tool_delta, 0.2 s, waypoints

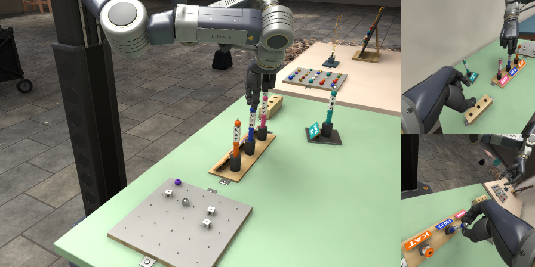R 138 339 817, -1 100 0, 0 0 100, 13, tips 15 33 125, 24 61 125, 6 61 125, -10 40 66, -21 39 60. L 242 282 1130, -21 91 -36, -63 15 76, 18, tips 15 -23 124, 15 -71 126, 6 -43 74, -10 -40 66, -21 -39 59. Base. Camera 487, 0 47 88, 100 0 0

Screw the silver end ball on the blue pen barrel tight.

R500501500500499524487t500505500i500493500m500495500r500500500l500500500 L500500500500500500501t500500500i500501499m500500500r500500500l500500500 B501500500
